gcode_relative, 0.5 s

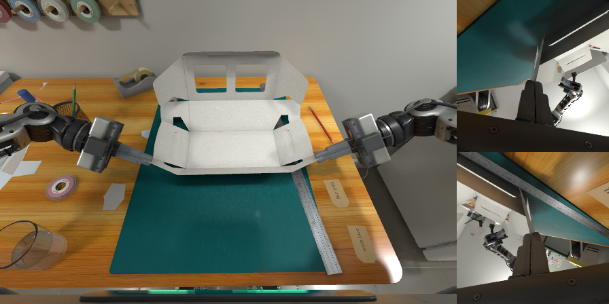R 373 -221 832, -14 87 -48, -69 -43 -58, 0. L 363 191 834, -9 -86 -50, 70 -41 58, 0. Base. Head 0 54. Camera 112 0 1215, 58 0 -81, 0 -100 0

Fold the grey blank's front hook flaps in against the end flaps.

T1 G91 G1 X-0.5 Y0.0 Z0.5 A-0.8 B-0.5 C-0.3 S26.0
T2 G91 G1 X-0.3 Y0.1 Z-0.1 A0.6 B-0.6 C0.4 S26.0
